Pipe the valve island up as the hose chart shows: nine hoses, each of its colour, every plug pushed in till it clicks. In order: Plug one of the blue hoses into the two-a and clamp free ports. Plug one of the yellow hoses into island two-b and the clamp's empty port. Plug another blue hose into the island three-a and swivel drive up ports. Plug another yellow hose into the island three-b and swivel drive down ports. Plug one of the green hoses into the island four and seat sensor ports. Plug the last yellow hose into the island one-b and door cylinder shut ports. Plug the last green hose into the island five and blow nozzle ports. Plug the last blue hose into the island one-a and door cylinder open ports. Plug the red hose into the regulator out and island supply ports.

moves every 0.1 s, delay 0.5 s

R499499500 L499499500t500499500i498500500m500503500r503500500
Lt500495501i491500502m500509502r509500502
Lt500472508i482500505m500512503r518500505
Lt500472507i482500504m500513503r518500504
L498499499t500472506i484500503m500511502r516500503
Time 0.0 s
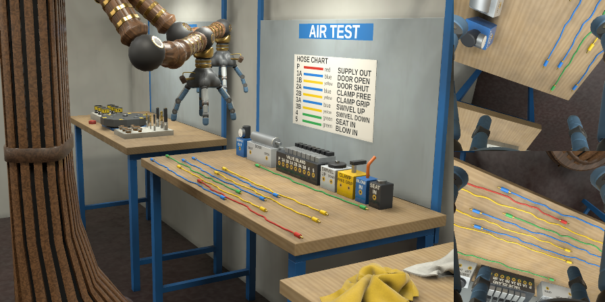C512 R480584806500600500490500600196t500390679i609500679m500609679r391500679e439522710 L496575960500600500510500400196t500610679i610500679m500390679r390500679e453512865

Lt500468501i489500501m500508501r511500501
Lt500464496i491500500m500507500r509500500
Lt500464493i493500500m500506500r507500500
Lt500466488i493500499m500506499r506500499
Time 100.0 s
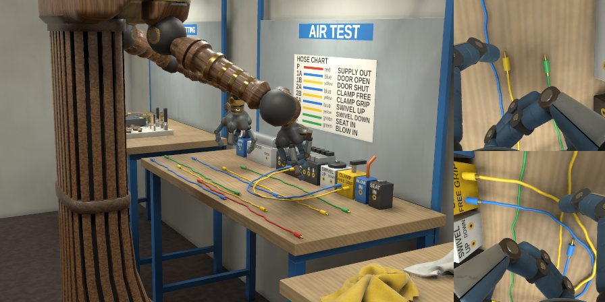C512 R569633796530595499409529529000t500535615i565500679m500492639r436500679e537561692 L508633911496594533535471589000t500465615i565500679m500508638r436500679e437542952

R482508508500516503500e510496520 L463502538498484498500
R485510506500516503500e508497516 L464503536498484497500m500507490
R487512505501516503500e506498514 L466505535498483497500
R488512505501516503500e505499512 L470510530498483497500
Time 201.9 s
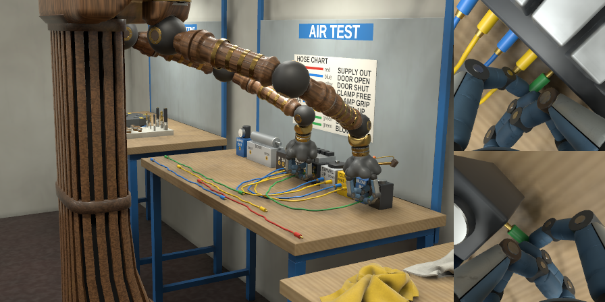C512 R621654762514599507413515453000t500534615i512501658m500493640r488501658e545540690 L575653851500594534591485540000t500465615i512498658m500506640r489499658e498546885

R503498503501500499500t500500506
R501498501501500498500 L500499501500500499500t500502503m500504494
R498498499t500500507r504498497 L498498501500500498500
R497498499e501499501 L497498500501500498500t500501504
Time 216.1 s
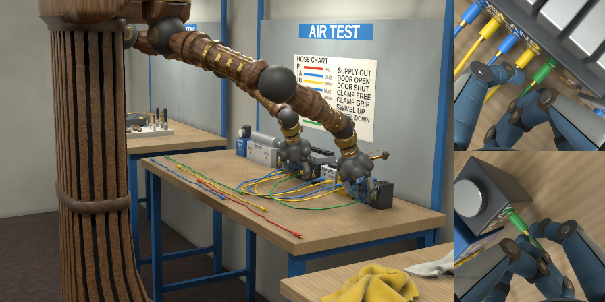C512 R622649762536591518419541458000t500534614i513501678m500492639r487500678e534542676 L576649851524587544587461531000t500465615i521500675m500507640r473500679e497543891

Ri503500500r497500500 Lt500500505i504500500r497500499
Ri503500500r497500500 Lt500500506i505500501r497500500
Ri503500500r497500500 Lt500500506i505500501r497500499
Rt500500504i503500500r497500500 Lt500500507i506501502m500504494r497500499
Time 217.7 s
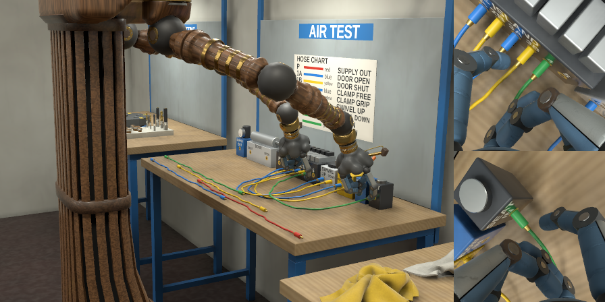C512 R620645761536591518419541458000t500535615i532500677m500493640r468500676e533540674 L574643849523587544586461532000t500465615i550501680m500507639r446500679e497539892

R465490498500514503500i512500500r488500500 L454494522496483500500e478506531
R464493499499514503500i512500500r489500500 L454498524497483500500
R463497501499514503500t500499505 L453501526497483500500t500500507
R463500502500514503500 L454503526496483500500
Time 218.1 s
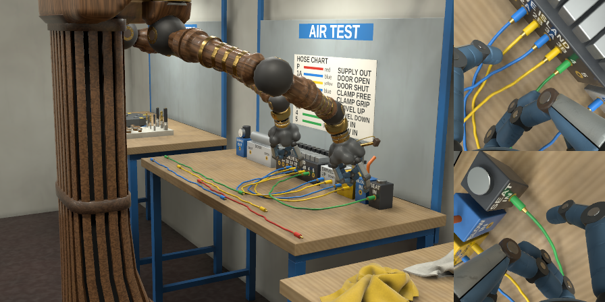C512 R612636760537592515415540465000t500535615i546501679m500492639r454500679e530536669 L560634852517589543580462547000t500465615i562500679m500507640r436500679e493536903

R462502502500514503500 L454503526496483500500
R461502502500514503500t500500506 L454503526497483500500e464509530
R461503502500514503500 L453503526497483500500e462507529
R462503502500514503500t500500507 L453502527497483500500
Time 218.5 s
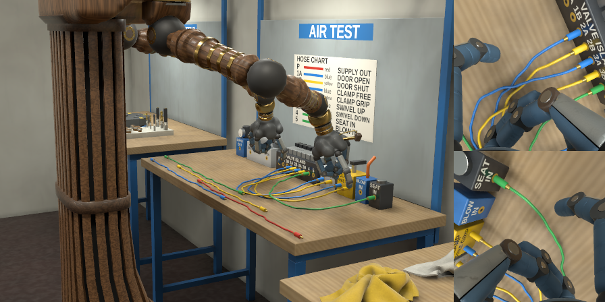C512 R598632759536593507408537484000t500535615i560500679m500493640r439500679e526538665 L541631861507591541565465567000t500466615i564500679m500508639r436500679e483537918

R462503502500514503500 L453502527497483499500
R462503502500514504500 L454503526497483499500
R461504502500514504500 L454503526497483498500
R462503502500514503500 L454503526498484498500
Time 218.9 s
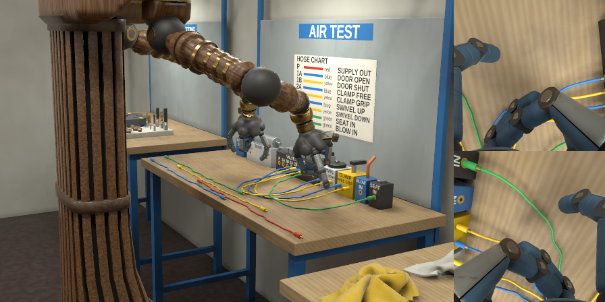C512 R582632759533594501406533504000t500534615i565500679m500492639r436500679e522544664 L521632872499593536546468583000t500465615i564500679m500508638r436500679e467542933

R462503502500514503500 L454502526498484498500
R462504502499514503500m500493490 L454502526498484498500
R465505501500514503500 L454502526498483498500
R467507501500514503500 L455503526498483497500
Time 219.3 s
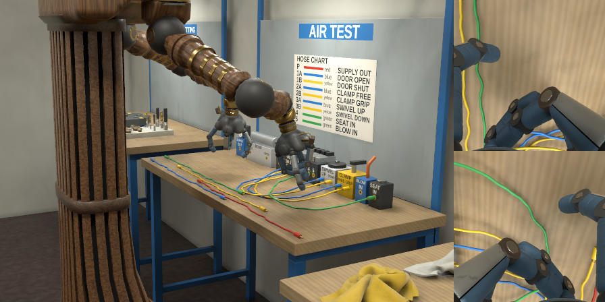C512 R565633760529596495408529524000t500535615i565500679m500492638r436500679e518552664 L501633884493595530522472593000t500465615i564500679m500508638r436500679e446546946

R471509501500514503500 L457505524498484497500m500507490
R475512502501514503500 L460507522498484497500
R480514501501514503500e493514505 L466512519499484497500
R483515500501513502500e500504504 L472516515499484498500
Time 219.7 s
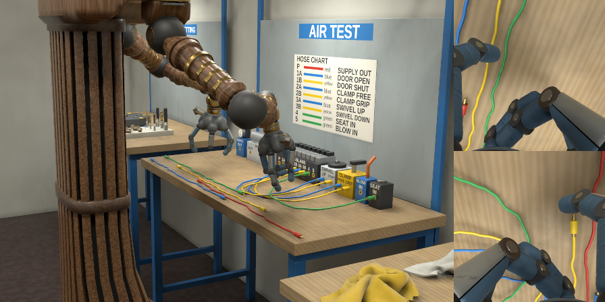C512 R549635761524597490414526544000t500535615i565500679m500492638r436500679e514560665 L481634896490597524497475597000t500465614i564500679m500508638r436500679e419548955

R487514500501511502500e498504502 L479517511499486498500
R489511500501509502500e493509502 L484515508500488498500
R492507499501506501500 L489511506500492498500
R495504499501504500500 L493507503500495498500
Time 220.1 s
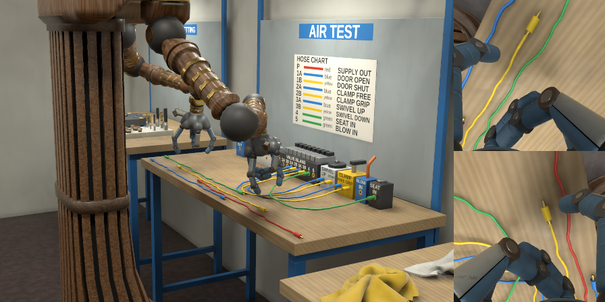C512 R536639762517598487425521562000t500535614i565500679m500492638r436500679e508570667 L462637907490598518472480594000t500465615i564500679m500508638r436500679e390547957

R497502499 L496503501
hold
hold
R500499500
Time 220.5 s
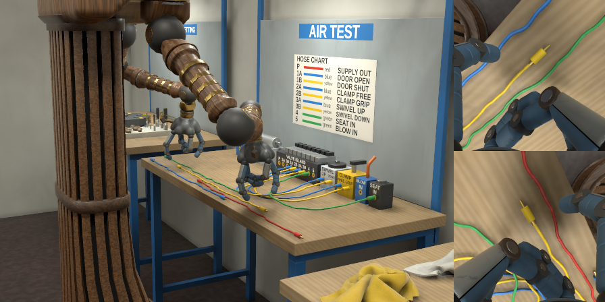C512 R530645762512598486436518575000t500535615i565500679m500492638r436500679e506572669 L453644912490598515451482585000t500465614i564500679m500508637r436500679e373550954

hold
hold
R499500499 L500499498
R499500498
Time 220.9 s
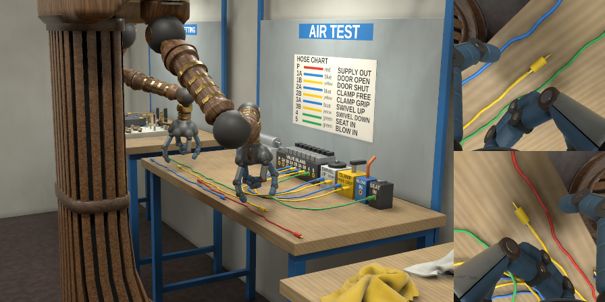C512 R528646762512598487439518577000t500535614i565500679m500492637r436500679e504574668 L451646913491599514447483583000t500465615i564500679m500508638r436500679e369551953

R500500498
L499500499
hold
hold
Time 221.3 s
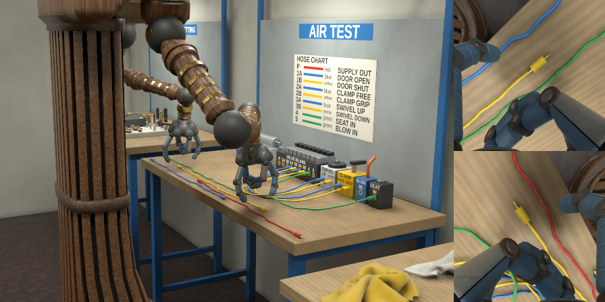C512 R528646762512598487439518577000t500535615i565500679m500492638r436500679e504574668 L451646913491599514447483583000t500465614i564500679m500508637r436500679e369551953

R500501500500502500500t500499503m500499499 L499502500500501500500t500501502m500501498
R501504501500505501500 L499504501500502500500
R502508502500508501500e506503507 L499507501500504500500t500501502
R502509503500510500500t500500501e513498507 L499509502501506500500t500501503m500501499
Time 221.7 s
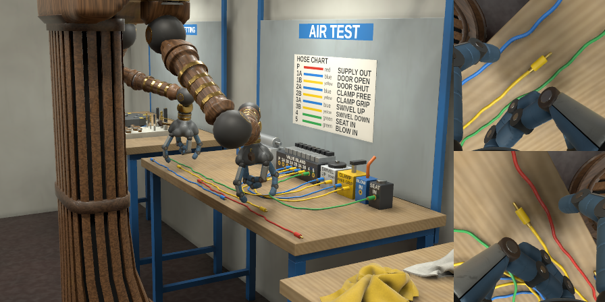C512 R528646762512598487439518577000t500535614i565500679m500492637r436500679e504573668 L451646913491599514447483583000t500465615i564500679m500508638r436500679e370551953

R502508502500509500500e509499506 L499508502501505500500
R501505501500506500500t500500501e501504505 L499506500500503500500
L498502499500502500500t500500501
R499500500t500500503m500499499
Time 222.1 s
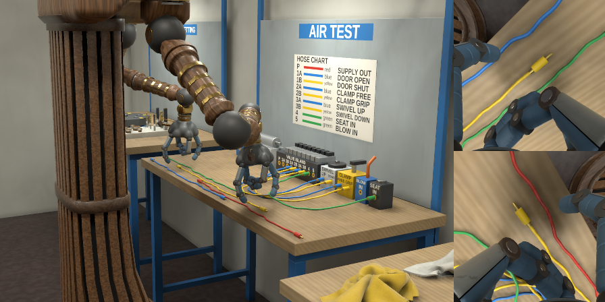C512 R529647762511598486442517579000t500535614i565500679m500493639r436500679e503575669 L451647913491599514449483584000t500465614i564500679m500507639r436500679e370551953

R499500499500500500500 L499499500t500500501
L500500500
Rt500499502 Lt500500503
hold
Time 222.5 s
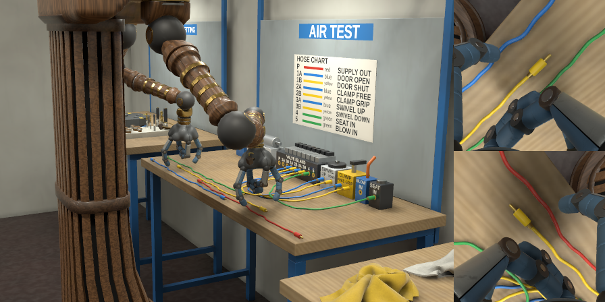C512 R530651763508598485452518586000t500535614i565500679m500493640r436500679e506575671 L451651914492598516455482587000t500466614i564500679m500507639r436500679e371551953

Rt500500501 Li499500501m500501499r501500501
Lt500501501i499500500m500501498r501500500
Rt500500502 Li498500500r502500500
Rt500499503 Lt500500501i498500500r502500500
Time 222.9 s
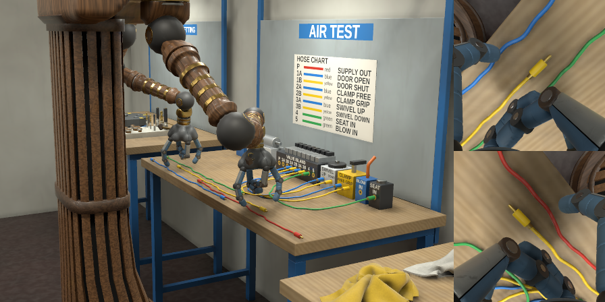C512 R530651763508598484452518586000t500535614i565500679m500493640r436500679e506575671 L451651914492598516455482588000t500465614i564500679m500507640r436500679e371551953

Rt500500503 Lt500500501i498500500r502500500
Rt500500501 Lt500500503i498500500r502500500
Li498500500r502500500
Rt500500501 Li498500500r502500500
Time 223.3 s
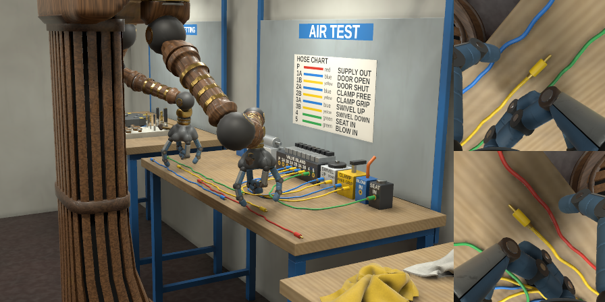C512 R530651763508598484452518586000t500535614i565500679m500493641r436500679e506575671 L451651914492598516455482588000t500465614i564500680m500507640r436500680e371551953

Lt500501502i498500500r502500500
Rt500500503 Lt500500502i498500500r502500500
Rt500499503 Lt500500501i498500500r502500500
Li498500500r502500500
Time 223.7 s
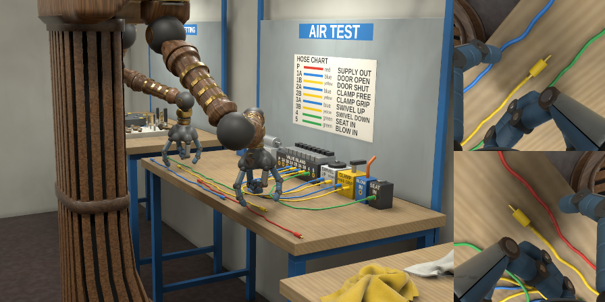C512 R530651763508598484452518586000t500535614i565500679m500493640r436500679e506575671 L451651914492598516455482588000t500465614i562500679m500506640r438500679e371551953

Rt500500502 Lt500501503i498500500r502500500
Rt500500501i499500501m500499500r501500501 Li498500500r502500500
Rt500500501i499500500m500499498r501500500 Li498500500r502500500
Ri498500500r502500500 Lt500500501i498500499m500501498r502500499
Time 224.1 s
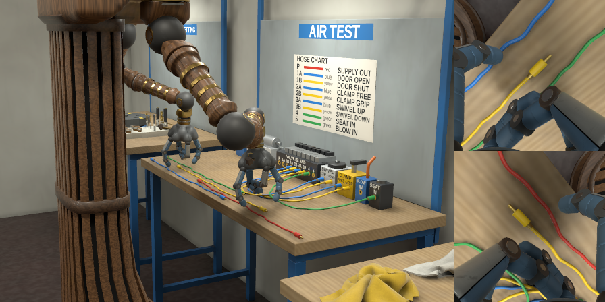C512 R530651763508598484452518586000t500535614i565500679m500494641r436500679e506575671 L451651914492598516455482588000t500465614i560500679m500506639r440500679e371551953

Rt500500503i498500500m500499499r502500500 Li498500500r502500500
Ri498500500m500499499r502500500 Li498500499r502500499
Ri498500500r502500500 Lt500501503i498500500r502500500
Rt500499502i498500500r502500500 Li498500500r502500500
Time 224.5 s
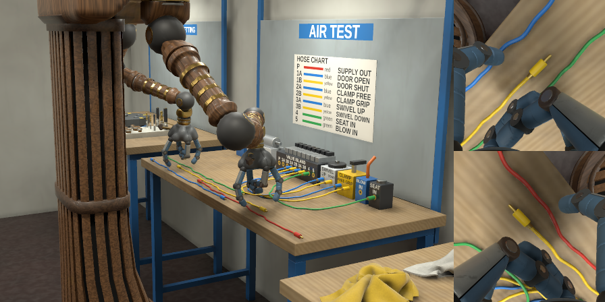C512 R530651763508598484452518586000t500535614i565500679m500493640r436500679e506575671 L451651914492598516455482588000t500465614i558500679m500506640r442500679e371551953

Rt500500502i498500500r502500500 Li498500500m500501499r502500500
Rt500500501i498500500r502500500 Lt500501501i498500500r502500500
Ri498500500r502500500 Li498500500r502500500
Rt500499503i498500500r502500500 Li498500500r502500500
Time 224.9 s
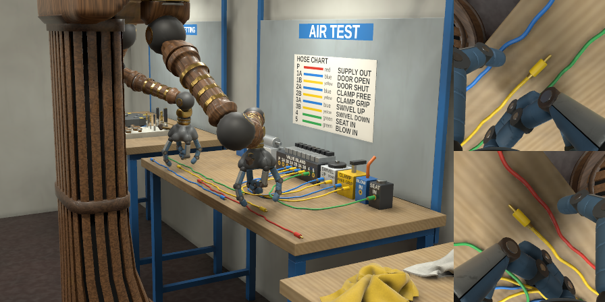C512 R530651763508598484452518586000t500535615i563500679m500494641r438500679e506575671 L451651914492598516455482588000t500465614i556500679m500506640r444500679e371551953

Ri498500500r502500500 Lt500501502i498500500r502500500
Ri498500500r502500500 Lt500501503i498500500r502500500
Rt500500507i488500498m500494491r512500498 L499502500t500500506i488500497m500506491r512500497
R500502499t500500506 L499507500t500499507
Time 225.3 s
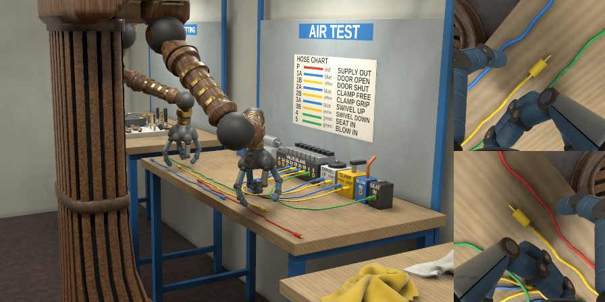C512 R530651763508598484452518586000t500535615i561500679m500494641r440500679e506575671 L451651914492598516455482588000t500466615i554500679m500506641r446500679e371551953

R500504499t500500505i488500497m500494491r512500497 L498510501i489500497r511500497
R500506499t500499507i489500497r511500497 L498510501i489500496r511500496
R500507498i489500496r511500496 L498509501t500501504i489500496r511500496
R500507498i489500496r511500496 L499509501t500502503i489500495r511500495
R500508498i489500496r511500496 L499509501i489500495r511500495
R500510498t500499503i489500495m500494491r511500495 L498510501t500501504i490500495r510500495
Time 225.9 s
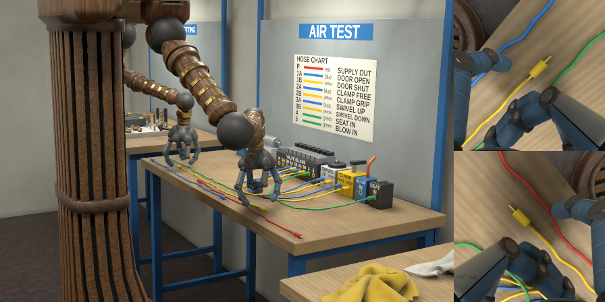C512 R530651763508598484452518586000t500535615i551500678m500493639r450500678e506575671 L451653914492598516455482588000t500465615i543500677m500506640r457500677e371551953

R500510498i490500495r510500495 L498510501t500500505i490500494r510500494
R500510498i490500495r510500495 L498509501t500500506i490499494r510499494
R500509498t500499504i490500494r510500494 L498508501i491499494r509499494
R500508498t500499505i490501494r510501494 L499506500t500500507i491498494r509498494
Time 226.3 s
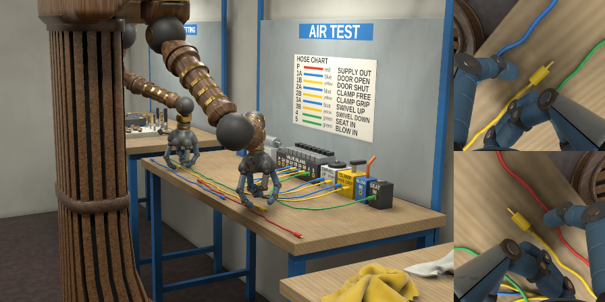C512 R530655762508598484452518586000t500535616i538500674m500494640r463500674e506576671 L450657915492598516455482588000t500465615i531500672m500506639r469500672e371553952

R500507498t500500506i491501494r509501494 L499504499i491499493r509498493
R500506499i491501493r509502493 Lt500501504i492499493r508498493
R500504499t500500507i491501493r509502493
Ri492502493r508501493
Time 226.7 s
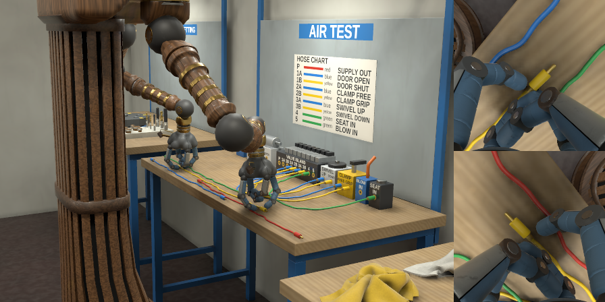C512 R531659762508598484452518586000t500534615i525500667m501493640r476500667e505576671 L450660916492598516455482588000t500465615i517501663m500507639r483501663e371554952

Rt500499504i492502493r508500493 L499501499
L499499499t500501505
R500500500 L499496498t500501506
R500498500 L499493498t500500507
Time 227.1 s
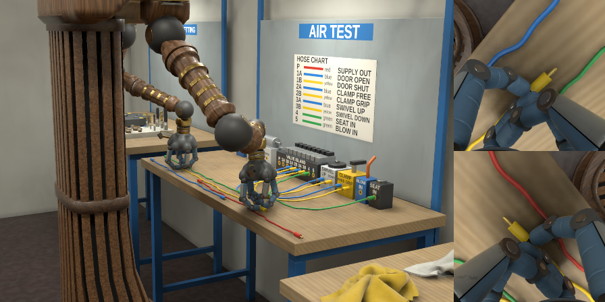C512 R531661761508598484452518586000t500535615i514500659m501493639r488500659e505576671 L450661916492598516455482588000t500465616i511500659m500506639r488500659e370554951

R500496500 L499489499
R499493499 L499486499
R499489499 L499483499
R499486499 L499480500
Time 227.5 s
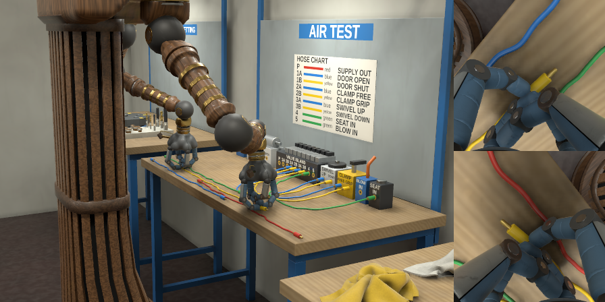C512 R531661761508598484452518586000t500535615i513500657m501494640r490501657e505576671 L450661916493598516455482588000t500465615i511499658m500507639r487499658e370554951

R499483500e500499499 L499483500
R500480500t500499504
R500484499
hold
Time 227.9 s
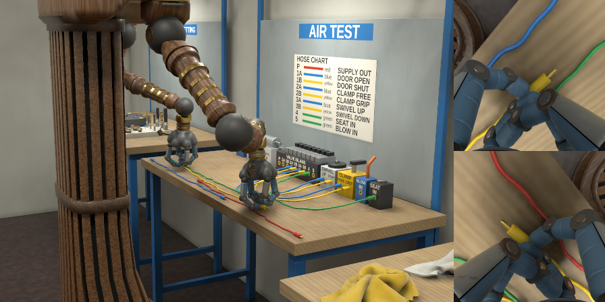C512 R531660761508598484452518586000t500535615i513501657m501493639r490501656e505576671 L450657916492598516455482588000t500465616i511499658m500506640r488499658e370552952

R499498499
Rt500500505
Rt500500506
hold
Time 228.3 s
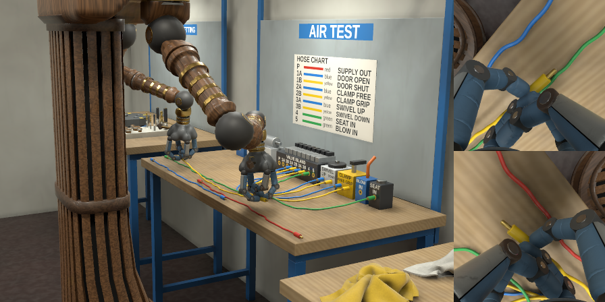C512 R531652761508598485452517586000t500534615i513501657m501493640r490502656e505575670 L450650916492598516455482588000t500464615i511498658m500506640r488498658e369549953

hold
hold
R502498504500498500500 L502497501500502500500
R505494510500496501500 L505495503500504500500
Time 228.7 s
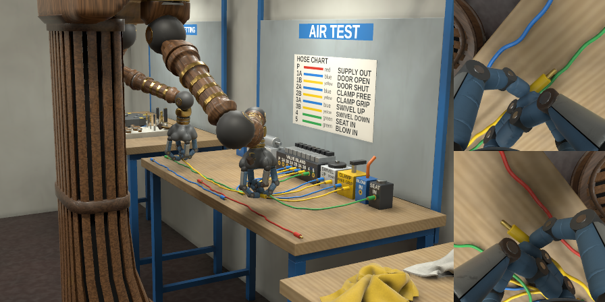C512 R531650761508598485452518586000t500534615i513501657m501493639r490502656e506574670 L450651916492598516455482588000t500464616i511498658m500506640r488498658e370549953

R510489518499493501500 L510492505500506500500
R514485526498490501500 L515489508500509500500
R518481533498487502500 L519486511500513500500
R520478537498486502500 L521484512500515500500
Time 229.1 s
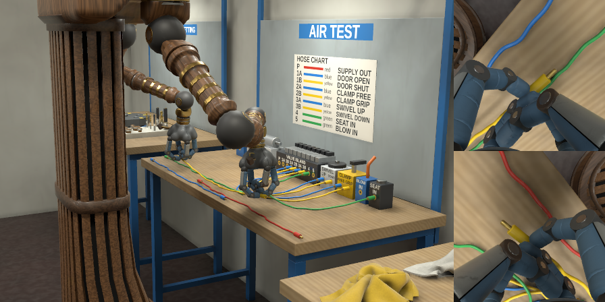C512 R531650761508598484452518586000t500535615i513501657m501493640r490502656e506574670 L450651916492598516455482588000t500464616i511498658m500506640r488498658e370549953

R521477537498485502500 L523483512500515499500
R520479538498484502500e549469540 L523482513501515499500
R516482540498485501500e556452544 L522482513501516500500
R513484543498485501500e545461548 L523483513500516500500
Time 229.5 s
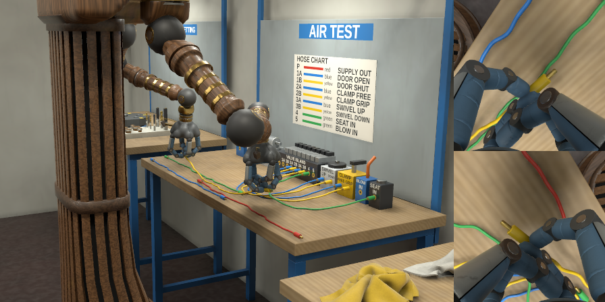C512 R535646769508598484443518580000t500535615i513501657m501493639r490502656e515574677 L454647918493598517464482592000t500464615i511498658m500506639r488498658e374545956

R507490546498485501500e530481551 L523484514500516499500
R502495548498485500500 L524485515500516499500
R499498550498485500500 L525489515500515499500
R498499551498485500500 L526493516501515499500
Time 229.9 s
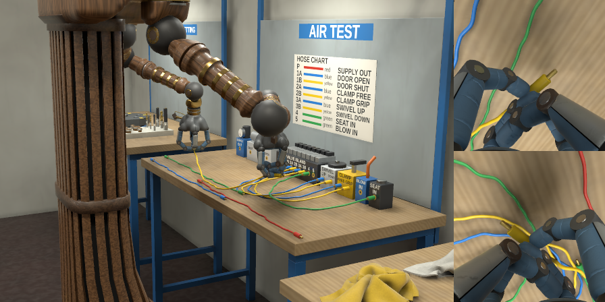C512 R545637785508598482426518565000t500535615i512501657m501493640r490502656e534566694 L465640924497598518486482597000t500464616i511498658m500506640r488498658e382536960

R497501551498485500500 L527497517501516500500
R497500551498485500500 L528498518501516499500
R497500550498485500500 L528499518500515499500
R497500550498486500500 L528500518500515499500
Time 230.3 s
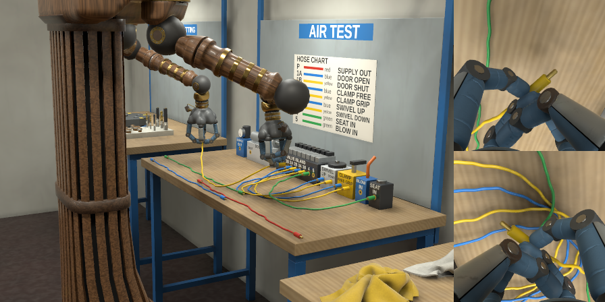C512 R549633806511597480413520545000t500535615i512501657m501493640r490502656e550555717 L476634930502598518511482598000t500464615i511498658m500506639r488498658e388526962

R497500550498486499500e497490555 L527501517501516499500
R497500550498485499500e494489554 L525502516501516499500
R498502548499485500500e491491550 L521505514500516499500
R498505545499485500500 L517509511501516499500
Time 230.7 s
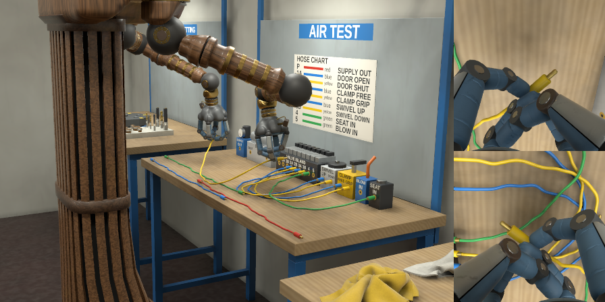C512 R549633829515596478405520523000t500535615i512501657m501493639r490502656e555553742 L489632938506598518534481592000t500464616i511498658m500506640r488498658e396521963

R498509538498485499500 L512514507501515499500
R498515531498485498500 L508518504501515499500
R498521524499484498500 L505520503500516499500
R498524520499485498500 L504520502500516499500
